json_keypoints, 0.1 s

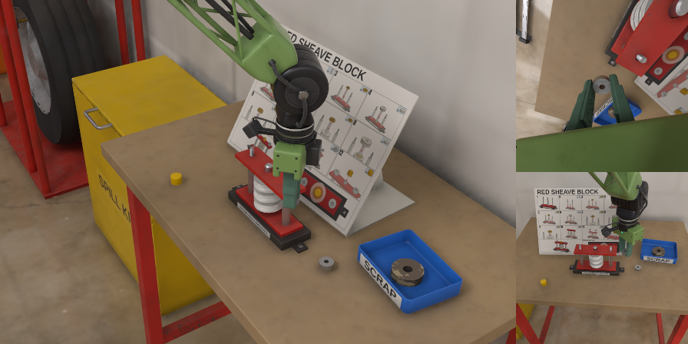R 912 -190 130, 0 0 -100, 56 83 0, 25. Base. Camera 520 -1070 857, 29 77 -57, 94 -34 1
{"arm": {"points": [911.7, -190.2, 250.1, 898.9, -208.5, 130.1, 924.2, -171.5, 130.1]}, "base": [0.0, 0.0, 0.000]}

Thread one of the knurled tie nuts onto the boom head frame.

{"arm": {"points": [922.4, -149.9, 272.9, 917.9, -158.6, 152.9, 926.9, -140.8, 152.9]}, "base": [-0.1, 0.1, 0.000]}
